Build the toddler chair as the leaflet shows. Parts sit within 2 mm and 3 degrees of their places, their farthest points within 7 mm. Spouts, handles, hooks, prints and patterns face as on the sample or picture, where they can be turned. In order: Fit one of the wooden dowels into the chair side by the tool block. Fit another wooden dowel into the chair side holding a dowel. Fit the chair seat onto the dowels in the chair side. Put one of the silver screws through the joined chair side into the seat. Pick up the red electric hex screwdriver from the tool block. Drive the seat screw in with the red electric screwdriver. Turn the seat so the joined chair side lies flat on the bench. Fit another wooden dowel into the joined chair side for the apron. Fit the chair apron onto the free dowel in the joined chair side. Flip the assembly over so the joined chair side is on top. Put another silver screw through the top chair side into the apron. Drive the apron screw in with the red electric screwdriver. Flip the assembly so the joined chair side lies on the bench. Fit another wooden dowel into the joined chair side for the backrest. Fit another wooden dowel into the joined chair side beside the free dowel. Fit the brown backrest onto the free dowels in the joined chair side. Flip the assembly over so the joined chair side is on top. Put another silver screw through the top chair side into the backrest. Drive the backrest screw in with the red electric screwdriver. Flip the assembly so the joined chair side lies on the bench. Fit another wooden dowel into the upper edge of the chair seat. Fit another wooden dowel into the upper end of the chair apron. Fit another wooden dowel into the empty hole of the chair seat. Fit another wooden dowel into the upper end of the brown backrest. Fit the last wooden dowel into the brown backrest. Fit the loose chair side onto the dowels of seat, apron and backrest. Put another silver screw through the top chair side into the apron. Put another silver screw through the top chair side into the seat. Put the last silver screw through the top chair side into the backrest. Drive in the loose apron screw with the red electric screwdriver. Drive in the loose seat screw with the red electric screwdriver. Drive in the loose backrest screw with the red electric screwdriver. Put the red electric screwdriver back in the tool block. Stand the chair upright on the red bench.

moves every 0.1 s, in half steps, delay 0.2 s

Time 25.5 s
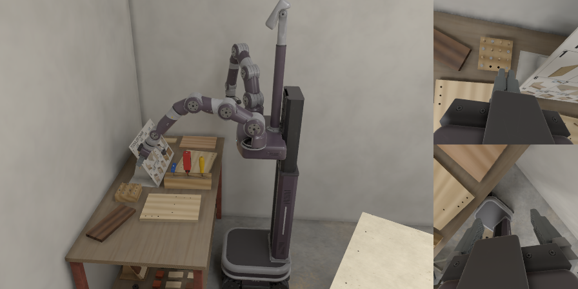C527 R523730799500600500565500576094e536609773 L392739660450586507511499599006e473646649

L569472580501518498500
Re501500498 L574484580501520498500e529458539
L577492583500520500500
L581498580500520500500
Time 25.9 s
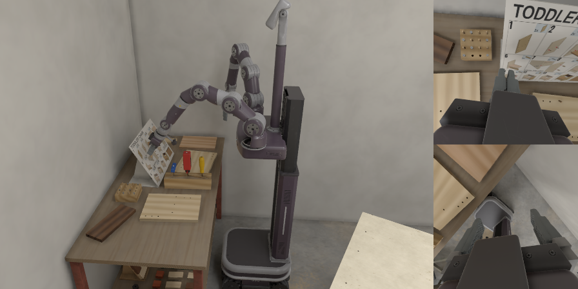C527 R523730799500600500565500576094e536609773 L406732677451586513524499597006e481633656

L584500580501520498500
L585500578501522498500
L588498578500524500500
L591498577501524498500
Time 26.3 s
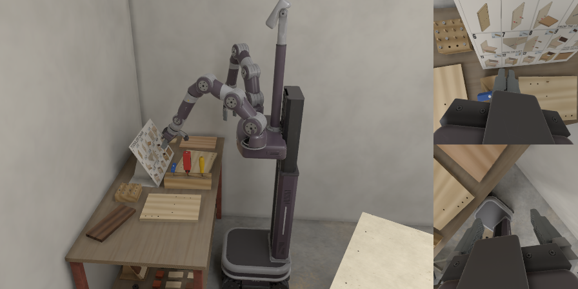C527 R523730799500600500565500576094e536609773 L421731692453586519536499593006e488627664

L592500575501524498500
L596500573501526498500
L594500572500526500500
L593506569500524500500
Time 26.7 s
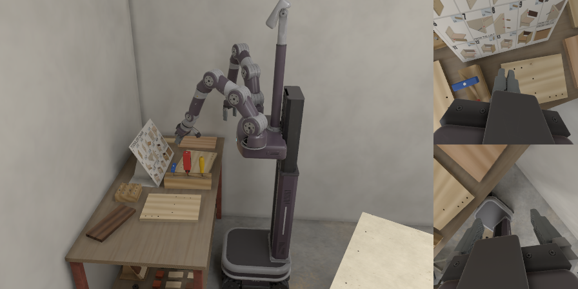C527 R523730799500600500565500576094e536609773 L439731708457586527552499586006e496623672

L588516566501524498500
L582532561501524498500
L573550556500520500500
L564568548500518500500
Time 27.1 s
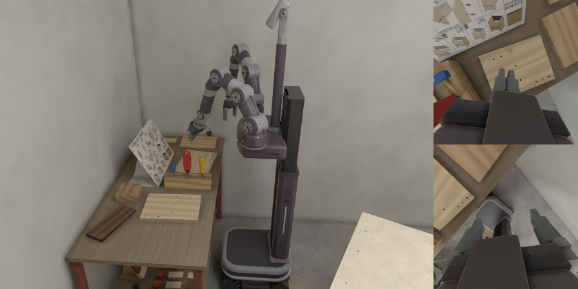C527 R523730799500600500565500576094e536609773 L461734725464587535568499573006e505622680

L554582541500516500500
L541590532500512500500
L531594523502510501500
L518590512502506501500
